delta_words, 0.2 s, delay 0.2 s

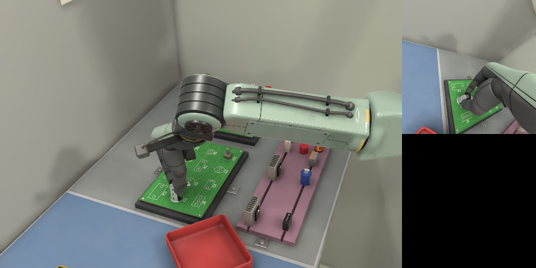R -88 540 643, 0 100 0, -40 0 91, 9, tips 21 37 148, 21 74 150, 8 54 76, -14 51 67. Base. Camera 603, -4 56 83, 100 7 0

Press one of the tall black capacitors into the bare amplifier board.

R left 1 up 2 close 9t501514496i502486496m500499500r500500500 B500500500
